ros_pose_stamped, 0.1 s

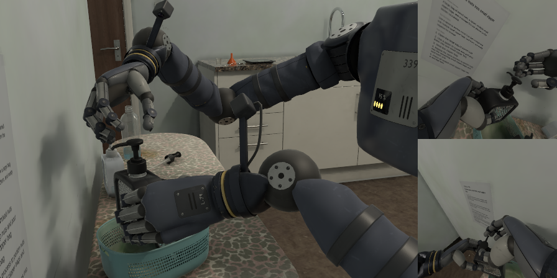R 557 -3 995, -24 73 -64, 93 37 8, 35, tips 15 25 123, 21 71 125, 4 81 125, -12 77 122, -28 78 109. L 548 38 886, 33 -83 -44, -94 -35 -5, 34, tips 15 -21 124, 21 -70 126, 4 -70 125, -12 -70 122, -28 -88 110. Camera 555 565 1126, -19 -94 -27, -98 20 -3
right_pose: {position: {x: 0.5567, y: -0.0031, z: 0.9948}, orientation: {x: -0.493, y: -0.759, z: -0.267, w: 0.331}}
right_gripper: {position: 0.0354}
right_thumb: {thumb_x: 0.0155, thumb_y: 0.0254, thumb_z: 0.1234}
right_index: {index_x: 0.0210, index_y: 0.0707, index_z: 0.1248}
right_middle: {middle_x: 0.0041, middle_y: 0.0809, middle_z: 0.1250}
right_ring: {ring_x: -0.0123, ring_y: 0.0765, ring_z: 0.1216}
right_little: {little_x: -0.0277, little_y: 0.0781, little_z: 0.1092}
left_pose: {position: {x: 0.5476, y: 0.0383, z: 0.8861}, orientation: {x: 0.691, y: -0.494, z: 0.444, w: 0.285}}
left_gripper: {position: 0.0343}
left_thumb: {thumb_x: 0.0150, thumb_y: -0.0209, thumb_z: 0.1243}
left_index: {index_x: 0.0209, index_y: -0.0704, index_z: 0.1255}
left_middle: {middle_x: 0.0041, middle_y: -0.0701, middle_z: 0.1253}
left_ring: {ring_x: -0.0121, ring_y: -0.0696, ring_z: 0.1217}
left_little: {little_x: -0.0275, little_y: -0.0876, little_z: 0.1097}

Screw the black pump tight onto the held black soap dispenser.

right_pose: {position: {x: 0.5571, y: -0.0017, z: 0.9944}, orientation: {x: -0.406, y: -0.830, z: -0.242, w: 0.295}}
right_gripper: {position: 0.0378}
right_thumb: {thumb_x: 0.0154, thumb_y: 0.0184, thumb_z: 0.1244}
right_index: {index_x: 0.0210, index_y: 0.0757, index_z: 0.1248}
right_middle: {middle_x: 0.0041, middle_y: 0.0749, middle_z: 0.1249}
right_ring: {ring_x: -0.0123, ring_y: 0.0763, ring_z: 0.1216}
left_pose: {position: {x: 0.5476, y: 0.0383, z: 0.8864}, orientation: {x: 0.691, y: -0.494, z: 0.444, w: 0.285}}
left_gripper: {position: 0.0193}
left_thumb: {thumb_x: 0.0177, thumb_y: -0.0559, thumb_z: 0.1123}
left_index: {index_x: 0.0199, index_y: -0.0515, index_z: 0.1203}
left_middle: {middle_x: 0.0040, middle_y: -0.0602, middle_z: 0.1220}
left_ring: {ring_x: -0.0117, ring_y: -0.0649, ring_z: 0.1208}
left_little: {little_x: -0.0276, little_y: -0.0885, little_z: 0.1098}
